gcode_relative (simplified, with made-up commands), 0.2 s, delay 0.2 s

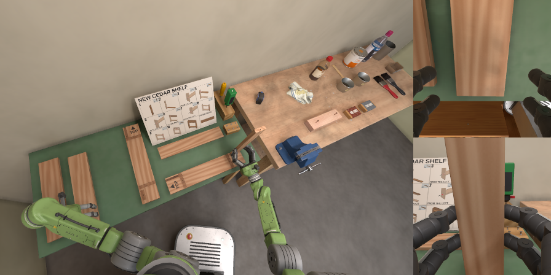R 606 -61 126, 86 50 11, 51 -86 0, 43, tips 18 -31 146, 18 28 146, -18 30 146, -18 -30 146. L 201 633 89, 0 0 -100, 49 -87 0, 101, tips 18 58 146, 18 -58 147, -18 -58 147, -18 58 147. Base. Camera 203 185 1035, 44 -6 -90, 9 -99 11

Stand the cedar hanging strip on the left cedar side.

T1 G91 G1 X0.5 Y0.3 Z-2.2 A0.0 B0.0 C0.0 S28.9
T2 G91 G1 X0.0 Y0.0 Z0.0 A0.0 B0.0 C0.0 S101.4
